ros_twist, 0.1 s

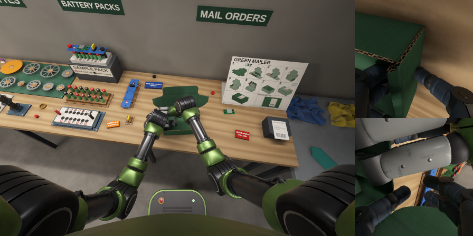R 574 96 97, 21 79 -57, -19 61 77, 16, tips 0 -13 143, 12 20 146, -12 21 147. L 527 86 37, 35 -30 -89, -1 94 -33, 8, tips 0 8 145, 12 -17 145, -12 -18 145. Base. Head 0 60. Camera 98 0 878, 50 0 -87, 0 -100 0

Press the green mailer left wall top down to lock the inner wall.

right_twist: {linear: {x: -0.002, y: -0.008, z: -0.062}, angular: {x: 0.00, y: 0.00, z: 0.00}}
right_gripper: {position: 0.027}
right_thumb: {thumb_x: 0.000, thumb_y: -0.027, thumb_z: 0.001}
right_index: {index_x: 0.000, index_y: 0.000, index_z: 0.000}
right_middle: {middle_x: 0.000, middle_y: 0.000, middle_z: 0.000}
left_twist: {linear: {x: 0.000, y: 0.000, z: 0.000}, angular: {x: 0.00, y: 0.00, z: 0.00}}
left_gripper: {position: 0.000}
left_thumb: {thumb_x: 0.000, thumb_y: 0.000, thumb_z: 0.000}
left_index: {index_x: 0.000, index_y: 0.000, index_z: 0.000}
left_middle: {middle_x: 0.000, middle_y: 0.000, middle_z: 0.000}
cmd_vel: {linear: {x: 0.000, y: 0.000}, angular: {z: 0.00}}
head: {pan: 0.00, tilt: 0.00}
